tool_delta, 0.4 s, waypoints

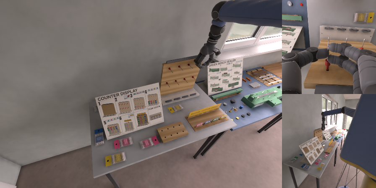R 447 517 805, -1 100 2, -95 0 -31, 0, tips 0 -11 159, 15 8 161, -15 8 160. Base. Camera 1595, 0 71 71, 100 0 0

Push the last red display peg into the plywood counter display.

R495501500500500500500t500504498i500495498m500497498 B500500500
